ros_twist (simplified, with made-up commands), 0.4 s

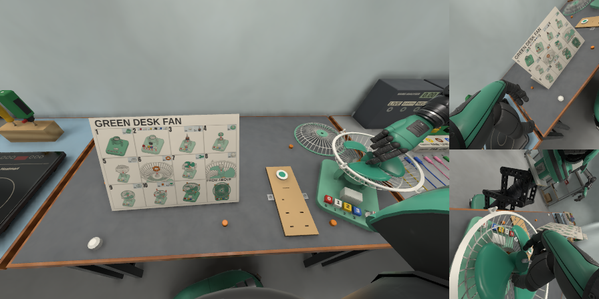R 289 -584 169, 25 11 -96, -33 94 2, 35, tips 15 12 124, 15 81 126, 6 43 73, -10 41 62, -22 39 57. L 302 389 322, 0 0 -100, -83 55 0, 39, tips 15 -20 124, 24 -74 125, 6 -74 125, -10 -40 66, -21 -39 59. Base. Camera 118 -26 535, 65 -23 -72, -30 -95 3

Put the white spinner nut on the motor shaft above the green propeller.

right_twist: {linear: {x: -0.002, y: 0.001, z: 0.042}, angular: {x: 0.00, y: 0.00, z: 0.00}}
right_gripper: {position: 0.036}
right_thumb: {thumb_x: 0.000, thumb_y: 0.000, thumb_z: 0.000}
right_index: {index_x: 0.000, index_y: 0.000, index_z: 0.000}
right_middle: {middle_x: 0.000, middle_y: 0.000, middle_z: 0.000}
right_ring: {ring_x: 0.000, ring_y: -0.001, ring_z: 0.007}
right_little: {little_x: 0.002, little_y: 0.002, little_z: 0.003}
left_twist: {linear: {x: 0.000, y: 0.000, z: 0.000}, angular: {x: 0.00, y: 0.00, z: 0.00}}
left_gripper: {position: 0.039}
left_thumb: {thumb_x: 0.000, thumb_y: 0.000, thumb_z: 0.000}
left_index: {index_x: 0.000, index_y: 0.000, index_z: 0.000}
left_middle: {middle_x: 0.000, middle_y: 0.000, middle_z: 0.000}
left_ring: {ring_x: 0.000, ring_y: 0.000, ring_z: 0.000}
left_little: {little_x: 0.000, little_y: 0.000, little_z: 0.000}
cmd_vel: {linear: {x: 0.000, y: 0.000}, angular: {z: 0.000}}
